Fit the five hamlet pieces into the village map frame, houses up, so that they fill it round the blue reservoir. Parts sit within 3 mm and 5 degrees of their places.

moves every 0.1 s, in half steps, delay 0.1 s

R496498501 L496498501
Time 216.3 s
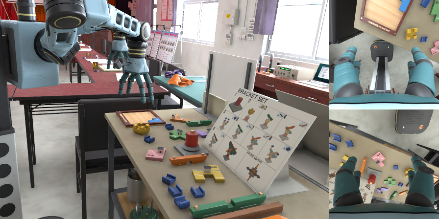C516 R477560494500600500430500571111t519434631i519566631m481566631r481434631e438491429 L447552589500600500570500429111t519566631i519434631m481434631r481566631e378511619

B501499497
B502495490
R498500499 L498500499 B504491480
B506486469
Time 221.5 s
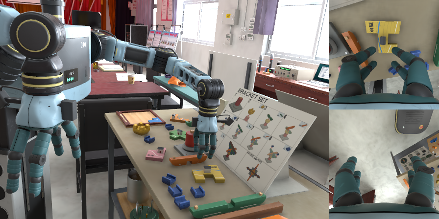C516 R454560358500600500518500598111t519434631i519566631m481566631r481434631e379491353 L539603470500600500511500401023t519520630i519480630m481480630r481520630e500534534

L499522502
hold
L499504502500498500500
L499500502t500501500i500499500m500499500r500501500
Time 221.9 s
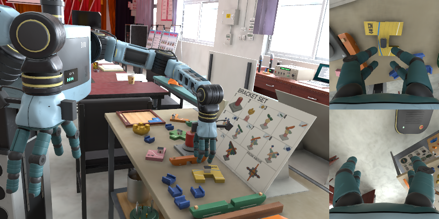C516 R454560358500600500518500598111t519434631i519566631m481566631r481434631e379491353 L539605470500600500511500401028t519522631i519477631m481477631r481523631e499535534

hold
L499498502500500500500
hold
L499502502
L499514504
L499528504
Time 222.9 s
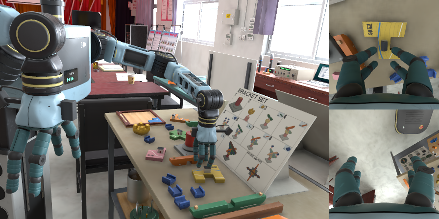C516 R454560358500600500518500598111t519434631i519566631m481566631r481434631e379491353 L540612471500600500512500401029t519523631i519477631m481477631r481523631e499538533

L498528500
hold
L497508503
hold
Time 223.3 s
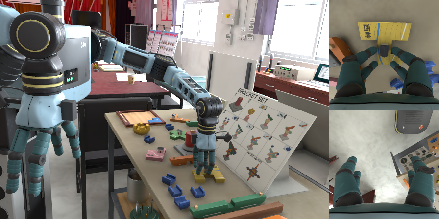C516 R454560358500600500518500598111t519434631i519566631m481566631r481434631e379491353 L540616471500600500512500401029t519523631i519477631m481477631r481523631e499540532

hold
L499500502
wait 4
L499498502
hold
hold
L497498503t500495500i500505500m500505500r500495500
hold
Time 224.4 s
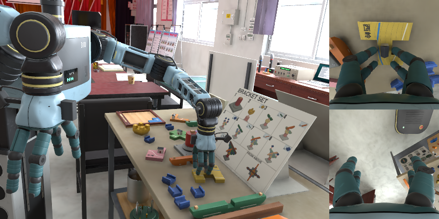C516 R454560358500600500518500598111t519434631i519566631m481566631r481434631e379491353 L540617471500600500512500401029t519523631i519477631m481477631r481523631e499540532

Lt500495500i500505500m500505500r500495500
Lt500495500i500505500m500505500r500495500
Lt500495500i500505500m500505500r500495500
Lt500495500i500505500m500505500r500495500
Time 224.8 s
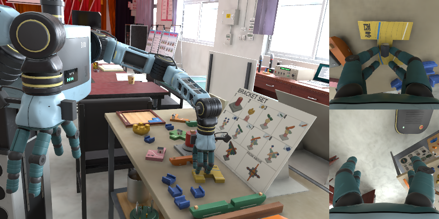C516 R454560358500600500518500598111t519434631i519566631m481566631r481434631e379491353 L539616471500600500512500401017t519516631i519483631m481483631r481517631e499540532

Lt500495500i500505500m500505500r500495500
Lt500499500i500501500m500503500r500497500
Lt500491496i500514494m500513494r500487494
Lt500483491i500527486m500524487r500476487
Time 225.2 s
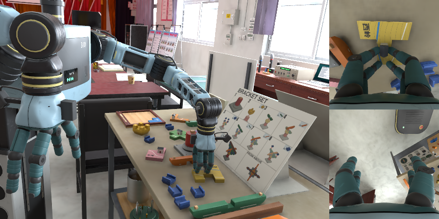C516 R454560358500600500518500598111t519434631i519566631m481566631r481434631e379491353 L539616471500600500512500401012t519514632i519485632m481488631r481512631e499540532

L499492502t500478488i500533480m500528482r500472482
L499480502t500480489m500523485r500477485
L499462502t500479489i500533479m500524484r500476484
L499440504i500534478
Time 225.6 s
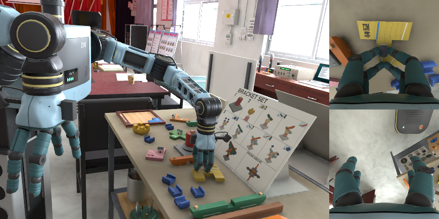C516 R454560358500600500518500598111t519434631i519566631m481566631r481434631e379491353 L539615471500600500512500401008t519511630i519487631m481495628r481505628e499539533

L497416511500496500500
L495390522500486500500
L488374542500474500500
L483364572500462500500
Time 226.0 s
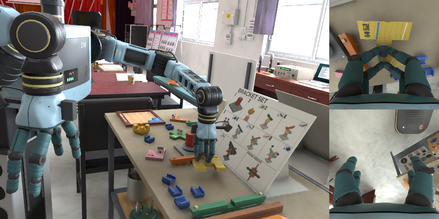C516 R454560358500600500518500598111t519434631i519566631m481566631r481434631e379491353 L539600473501600500517500401008t519511630i519487631m481495628r481505628e499533538

L474372603500454500500
L467386627500450502500
L464408647500448502500
L460426658501446504500
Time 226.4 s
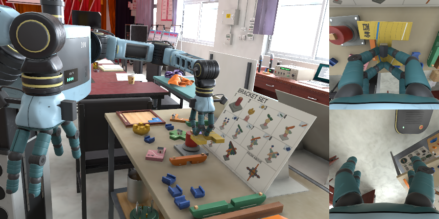C516 R454560358500600500518500598111t519434631i519566631m481566631r481434631e379491353 L535581490501600500541499409008t519511630i519487631m481495628r481505628e493526555

L456444665500446502500
L448458667501446504500
L438472667500448502500
L427482664501448504500
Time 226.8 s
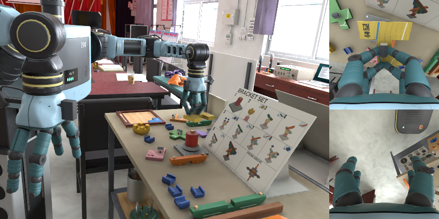C516 R454560358500600500518500598111t519434631i519566631m481566631r481434631e379491353 L528574515501600499565499424008t519511630i519487631m481495628r481505628e477523574

L418492662502448501500
L411500658502446501500
L406506655502446501500
L401510652500446502500e334490544
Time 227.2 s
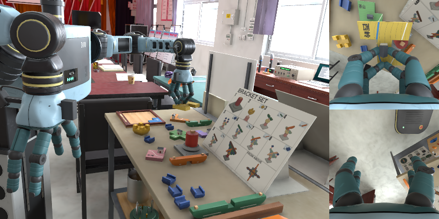C516 R454560358500600500518500598111t519434631i519566631m481566631r481434631e379491353 L517573537501600500581499442008t519511630i519487631m481495628r481505628e454521587

L399514650501448504500e333492526
L396518647500448502500e334498509
L393522645500448502500
L393526643500446502500
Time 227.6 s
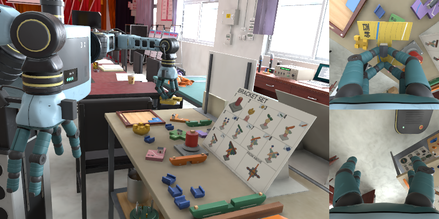C516 R454560358500600500518500598111t519434631i519566631m481566631r481434631e379491353 L500576562501600500595499470008t519511630i519487631m481495628r481505628e428520590

L393530643500446502500
L393532643502448501500e378496464
L395538643502448501500
L396542640502448501500
